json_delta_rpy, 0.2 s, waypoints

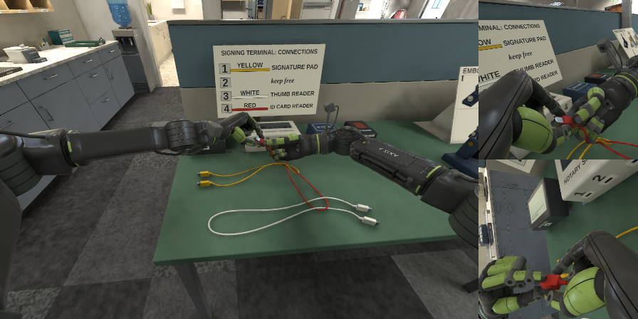R 575 -24 135, -38 91 15, 67 38 -64, 9, tips 15 29 124, 15 63 125, 7 44 74, -10 40 66, -21 39 59. L 572 -5 150, 17 -71 -68, -80 30 -52, 2, tips 16 -35 124, 16 -58 126, 7 -45 65, -10 -42 58, -21 -41 53. Base. Head 5 39. Camera 108 8 450, 77 7 -63, 9 -100 0

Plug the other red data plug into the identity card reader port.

{"right": {"position": {"x": -0.7, "y": 0.1, "z": 0.4}, "rotation": {"roll": 0.1, "pitch": 0.0, "yaw": 0.0}, "grip": 0.04, "thumb": {"thumb_x": 0.0, "thumb_y": 4.0, "thumb_z": 0.0}, "index": {"index_x": 0.5, "index_y": -5.1, "index_z": 0.0}, "middle": {"middle_x": 0.0, "middle_y": 0.1, "middle_z": 0.2}, "ring": {"ring_x": -0.1, "ring_y": 0.8, "ring_z": -0.6}, "little": {"little_x": 0.3, "little_y": 0.1, "little_z": 0.0}}, "left": {"position": {"x": 0.0, "y": 0.1, "z": 0.1}, "grip": 0.00, "thumb": {"thumb_x": 0.8, "thumb_y": -6.8, "thumb_z": -1.9}, "index": {"index_x": 1.0, "index_y": 7.1, "index_z": -2.2}, "middle": {"middle_x": 0.0, "middle_y": -0.1, "middle_z": 0.0}, "ring": {"ring_x": -0.2, "ring_y": -0.3, "ring_z": -0.1}, "little": {"little_x": 0.8, "little_y": 0.3, "little_z": 0.3}}, "head": {"pan": -0.1, "tilt": 0.0}}
